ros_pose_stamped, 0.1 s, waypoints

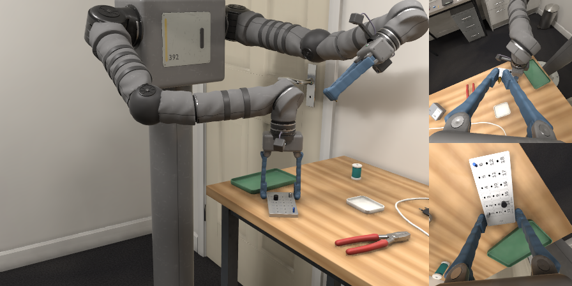R 550 -15 16, 0 0 -100, -64 -77 0, 70. L 653 41 290, -28 -69 -66, -80 55 -24, 7. Camera 1452 -921 522, -76 58 -28, 61 80 0
right_pose: {position: {x: 0.5497, y: -0.0150, z: 0.0159}, orientation: {x: 0.940, y: -0.342, z: 0.000, w: 0.000}}
right_gripper: {position: 0.0695}
left_pose: {position: {x: 0.6526, y: 0.0410, z: 0.2896}, orientation: {x: 0.380, y: -0.828, z: 0.282, w: 0.299}}
left_gripper: {position: 0.0073}

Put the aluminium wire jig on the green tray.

right_pose: {position: {x: 0.5498, y: -0.0149, z: 0.0156}, orientation: {x: 0.943, y: -0.334, z: 0.002, w: -0.001}}
right_gripper: {position: 0.0593}
left_pose: {position: {x: 0.6530, y: 0.0410, z: 0.2893}, orientation: {x: 0.381, y: -0.830, z: 0.282, w: 0.295}}
left_gripper: {position: 0.0081}
